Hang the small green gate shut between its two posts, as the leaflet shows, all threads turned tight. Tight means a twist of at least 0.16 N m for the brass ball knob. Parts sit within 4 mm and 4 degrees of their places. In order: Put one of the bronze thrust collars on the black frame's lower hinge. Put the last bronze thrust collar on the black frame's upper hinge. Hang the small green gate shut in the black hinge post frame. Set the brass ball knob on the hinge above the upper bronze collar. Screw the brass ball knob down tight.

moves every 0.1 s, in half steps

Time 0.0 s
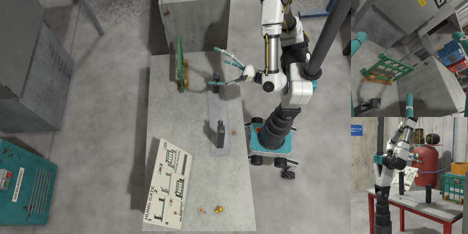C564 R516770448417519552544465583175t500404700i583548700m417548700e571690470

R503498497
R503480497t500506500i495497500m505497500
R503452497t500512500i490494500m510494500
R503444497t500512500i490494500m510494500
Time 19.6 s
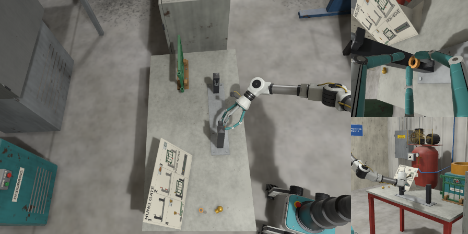C564 R522849398434546441534589531025t500482699i517509700m483509699e653796410

R468498467i492499499
R478498476i492499498m507499499
R487500485
R493504490m508499499
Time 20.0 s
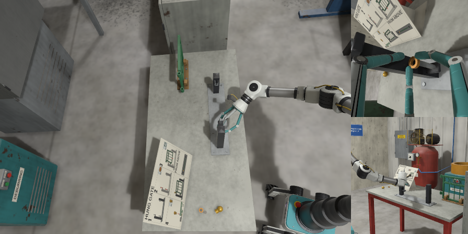C564 R518849395434545441533589531025t500482699i516509700m483509700e649798408

R497506494503500497500
R498510493506500494500i492499498m509498498
R500514494510500490500
R498516493513500487500m509498497
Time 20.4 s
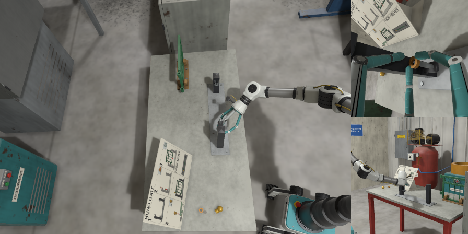C564 R517851394435549442536587533024t500482699i516509700m483509700e648797408

R497520494517500483500
R496524493518500478500
R496524493519500477500i491498497m509499497
R497526492518500478500
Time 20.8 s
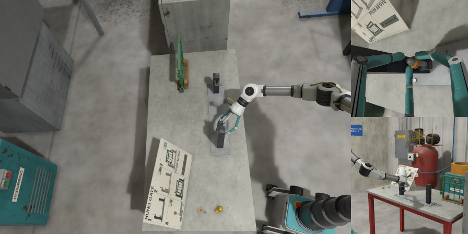C564 R517857394442562448546578542024t500482699i517509700m484509699e645793410

R498526493518500481500i490498497
R497526494515500484500
R499522496513500487500m509499498
R499520496510500490500
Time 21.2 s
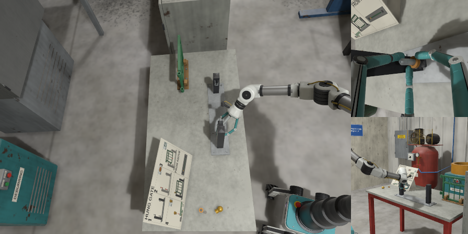C564 R517862394448571453553570548024t500482699i517509700m484509699e641790411

R500516497507500493500i489498497
R501512496506500494500
R501508496
hold
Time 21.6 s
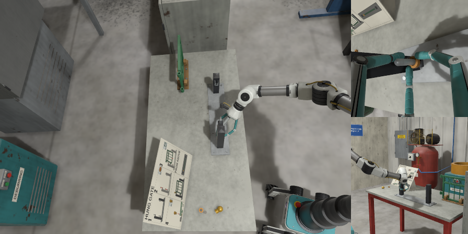C564 R517865394450574455555567550024t500482699i517509699m484509700e639790410

Rm510499498
R501498499i488498498
hold
hold
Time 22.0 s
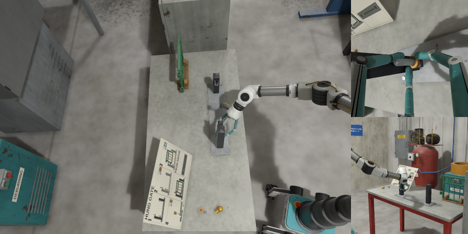C564 R517865394450574455555567550024t500482700i516509700m483509700e639790410

Ri488498497m511499497
R501498496t500499500i490499497m510500497
Rt500494500i495502497m505503497
Ri496503497m504503498
Ri496503497m503504498
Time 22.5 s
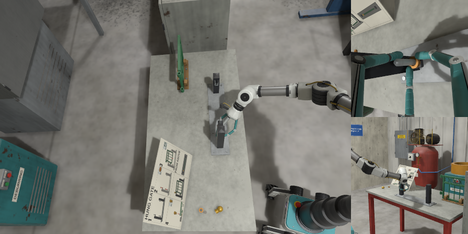C564 R517865394450574455555567550027t500478700i517509699m483510699e639790410

Ri497503498m502503499
hold
R503496500499500501500i498502500m501503500
R504484501493500507500i499502500m500503500
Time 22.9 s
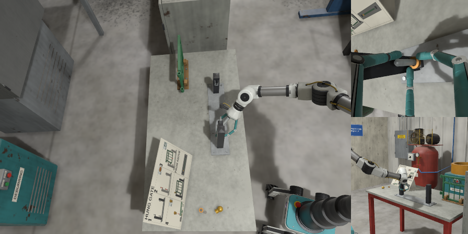C564 R517865394450574455555567550031t500476700i517512698m483511698e639790410

R507466504483500517500i499502501m499503501
R513452510476500524500i500501501
R520448517474500530500i502500501m497499501
R533458532479502524500i504499501m497498501
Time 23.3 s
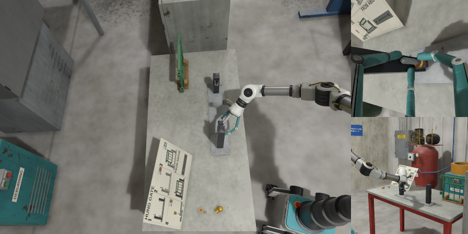C564 R518858395442562447547578542034t500476700i518514699m481514699e644793410

R550472543486502517500
R571488519494506506500
R589500475501508496500
R585508424506512491500
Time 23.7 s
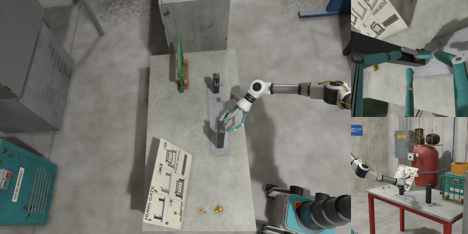C564 R527856399437556446543583536036t500476700i521513699m479512700e657794413

R566508389507512490500
R533508365505512489500
R503506359505512489500
R479502357505512489500
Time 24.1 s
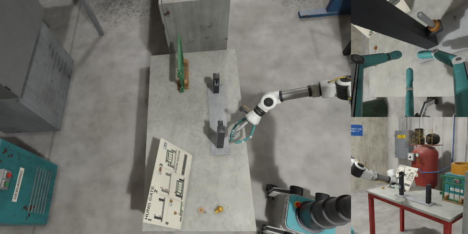C564 R535858380438562453551578536036t500476700i521513699m479512700e667790416

R462500361506510491500
R448496364506510491500
R443498367504510490500
R438496368505510489500
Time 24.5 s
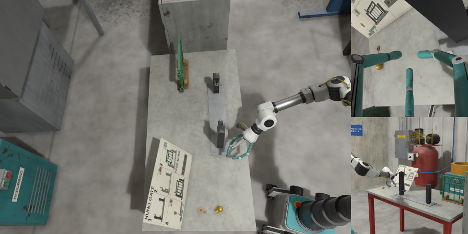C564 R528859358438567459557574535036t500476700i521513699m479512700e655790415

R437498369505512489500
R436498371507512490500
R436500371507512490500
R436502371507512490500
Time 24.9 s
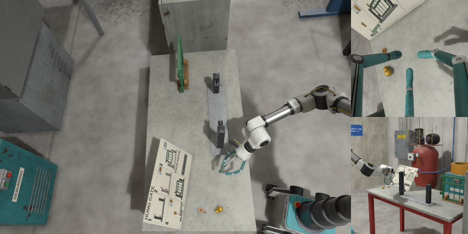C564 R517859337440572465563570533036t500476700i521513699m479512700e638795405

R437504369507512490500
R440506369507512490500
R443510369508512489500
R446518369508514489500
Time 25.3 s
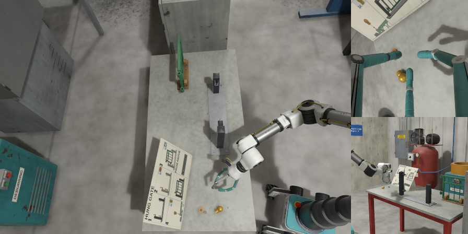C564 R507861316442576471570565531036t500476700i521513699m479512700e621800389

R447528371508514489500
R453538388507512490500
R459544410506510491500
R472534445506508494500
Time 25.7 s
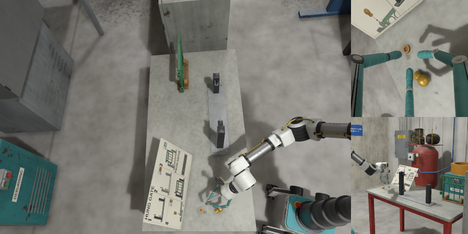C564 R498868297445581478576559529036t500476700i521513699m479512700e607802369

R485520472
hold
hold
hold
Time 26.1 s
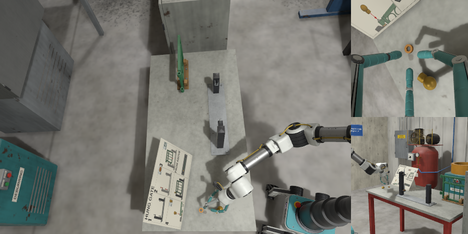C564 R496870294446582481577557528036t500476700i521513699m479512700e605802365

R503498497
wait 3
R501500499
hold
hold
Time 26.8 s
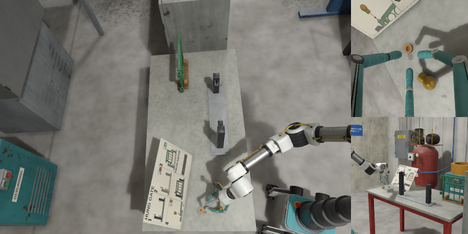C564 R497871294446582481577557528036t500476700i521513699m479512700e605802365

hold
R480512489t500498500i502500500m499501500
R460526484t500497500i503501500m498501500
R446536478
R445538480t500499500
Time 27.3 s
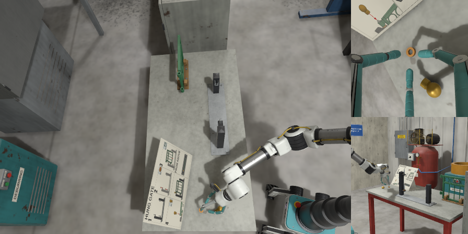C564 R491874292446582480577557528040t500473700i523513700m477513700e602801359

R456536482
R470536488
R483534492
R489526495
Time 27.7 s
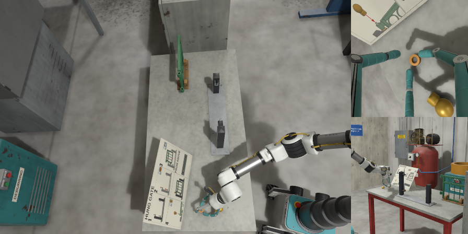C564 R485881290446582480577557528041t500473700i523514700m477513700e598800351

R494516494
hold
hold
hold
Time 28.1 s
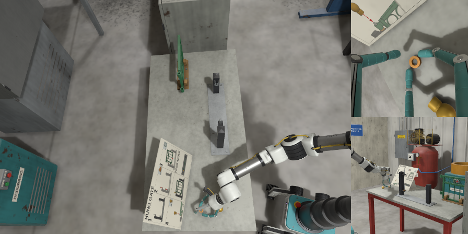C564 R484882289446582480577558528040t500473700i523512699m478512699e597799349

Rt500503500i498500501m502500501
R501502501t500505500i496499501m504499501
Rt500505500m504499500
R501498501t500505500i495499500m505498500
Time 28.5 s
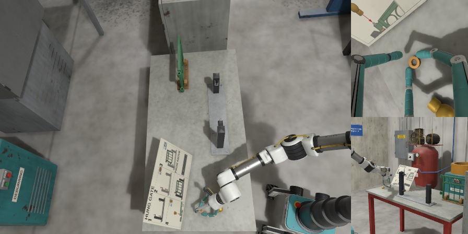C564 R484883290446582480577557528031t500478700i519510699m481510699e597799349

R504480507t500502499i497500499m503499499
R507456518t500506498i492497498m508496498
R515436548500498500500t500508497i489494496m511494496
R524426576t500507498
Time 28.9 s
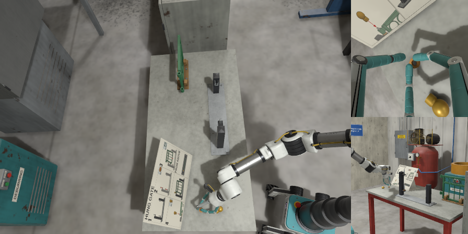C564 R485876294446582480577557528011t500486697i510506697m490505697e598799354

R531422600500496500500t500505499i494496498m506497498
R534418606500496500500t500495503i507504504m493505504
R534414606500494500500i508505504
R533410598500492500500m492505503
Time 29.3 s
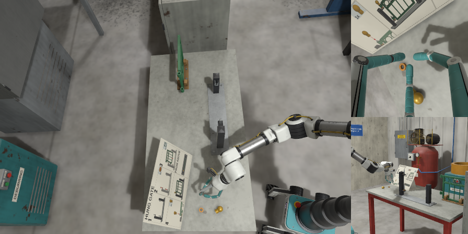C564 R491863312446582479576558530021t500483699i514508699m486508700e604797373

R531404594500490500500
R530398587499488499500
R528390580499488499500
R525386575500488500500
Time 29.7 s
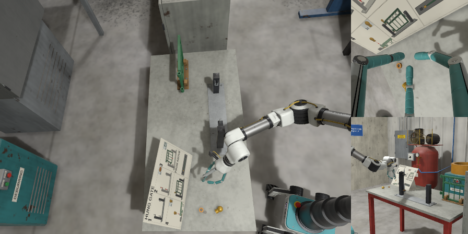C564 R495846327448582475574558534023t500482700i515509700m484509700e610791388

R527384573501488499500
R527386573501486499500
R528390580500486497500
R528398589500484500500
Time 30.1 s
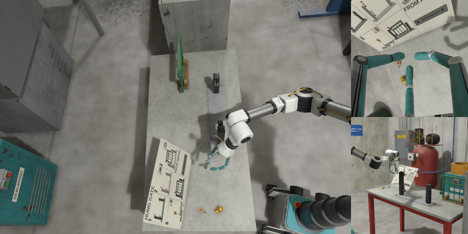C564 R500827340450582472571557540023t500482700i515509700m484509700e614783399

R533408598500484500500
R534418606500484500500
R537430611499486499500
R537438617500486500500
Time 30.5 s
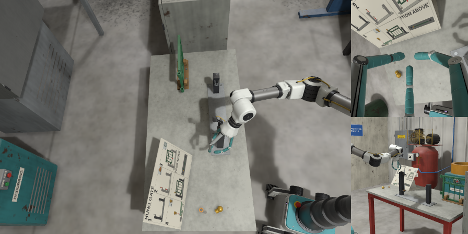C564 R505815358453582468568557546023t500482700i515509700m484509700e621776409

R537448622500486500500
R537456625500484500500
R537464625500486500500
R539470624500486500500
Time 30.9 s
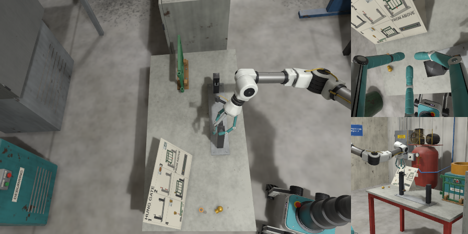C564 R512808379455582464563558551023t500482700i515509700m484509700e629771416

R534478611500488500500
R530488593
R519494558501494499500
hold
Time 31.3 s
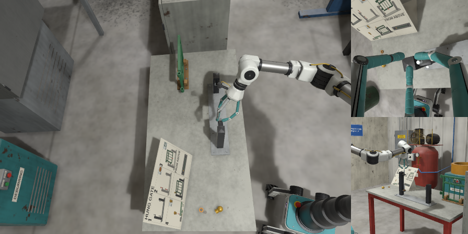C564 R516806393457582461561558555023t500482700i515509700m484509700e634768420

hold
hold
hold
R480496458500504500500t500495500i505502500m496502500e480512486
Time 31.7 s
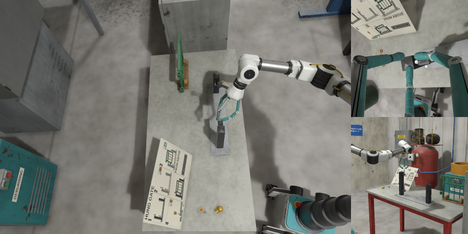C564 R516806394458582462561557555023t500482700i515509700m484509700e634768420

R458500420500508500500t500491500i508504500m493504500
R444512385500512500500
R447526374501512501500m496502500
R458540371501512501500
